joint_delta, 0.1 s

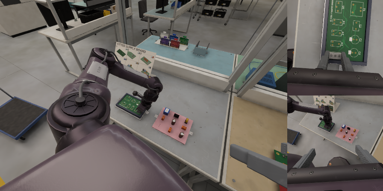R joints 138 62 -84 142 -50 34 -30, 303 -19 532, 21 64 -74, 83 -52 -22, 110. L joints 73 64 -110 92 -73 -22 53, 366 454 55, -14 35 -93, 93 37 0, 31. Torso joints 883. Base. Camera 102 64 741, 40 53 -75, 79 -61 0

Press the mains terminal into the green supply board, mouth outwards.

L493494499490509500497469 B500500500
